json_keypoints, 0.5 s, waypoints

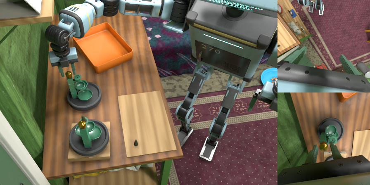R 561 -544 998, 0 0 -100, -73 68 0, 40. L 440 263 1124, 0 0 -100, 0 100 0, 110. Base. Camera 1113 161 1880, -54 -33 -77, -52 85 0
{"right": {"points": [560.9, -544.2, 1117.8, 582.6, -564.3, 997.8, 539.2, -523.5, 997.9]}, "left": {"points": [439.6, 263.1, 1244.3, 439.6, 328.1, 1124.3, 439.7, 198.1, 1124.3]}, "base": [0.0, 0.0, 0.000]}

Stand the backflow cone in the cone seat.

{"right": {"points": [568.2, -503.0, 1155.9, 589.2, -523.7, 1035.9, 542.0, -487.3, 1036.1]}, "left": {"points": [439.6, 263.2, 1244.2, 439.6, 328.1, 1124.2, 439.7, 198.1, 1124.2]}, "base": [0.0, -0.1, 0.000]}
